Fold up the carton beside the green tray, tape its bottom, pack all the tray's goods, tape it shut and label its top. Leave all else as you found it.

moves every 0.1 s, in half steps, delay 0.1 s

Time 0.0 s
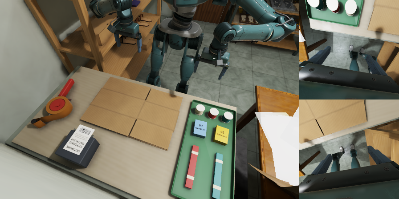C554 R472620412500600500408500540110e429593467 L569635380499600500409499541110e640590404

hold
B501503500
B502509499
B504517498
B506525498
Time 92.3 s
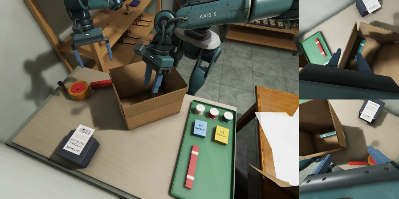C554 R445607367515592463407500463110e454579457 L503607329479592465445518581048e591541344

L579532401507460507500e557520489
L577546405507462507500e551530491
L576560411507466507500e542536492
L568574418506470506500e529538493
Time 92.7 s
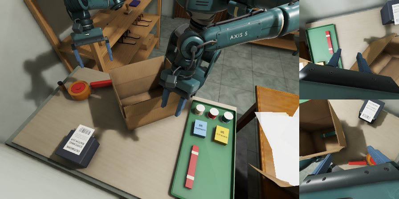C554 R445607367515592463407500464110e454579457 L520614309484593466423510563048e602547342

L564584423506472506500e520542494
L560590428504474507500e510546493
L559592429503474505500
L557592430503474505500
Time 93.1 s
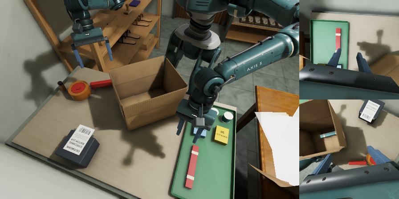C554 R445606367515592463407500464110e454579457 L533632292487593467412504547048e604556341

L551586436503476505500
L533556459502484503500
L512520485501494502500
hold
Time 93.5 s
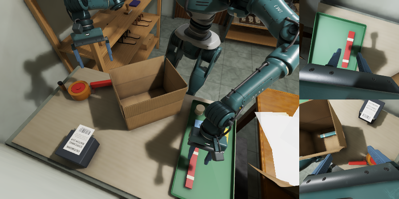C554 R445607367515592463407500464110e454579457 L542647281489594468406500533048e603564341

hold
hold
hold
L499548503
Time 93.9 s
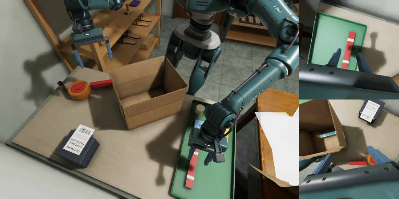C554 R445607367515592463407500464110e454579457 L542647281489594468406500534048e603564341

L499594503e467546505
L500600504
L498568501500500500496
L499534503
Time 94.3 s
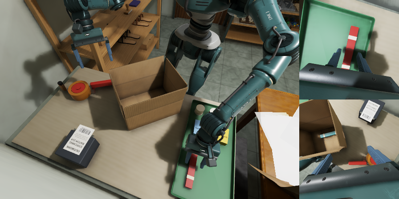C554 R445607367515592463407500464110e454579457 L542665282489594468406500533047e597574342

hold
L500500500498500501496
hold
L500500500500500500496
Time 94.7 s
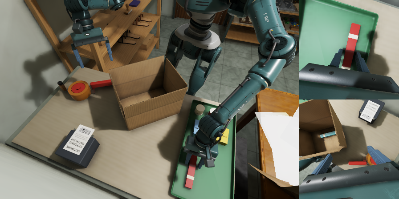C554 R445607367515592463407500464110e454579457 L542666282488594467406500534040e596575342

hold
L500500500500500500496
L500500500
L500500500500500500496
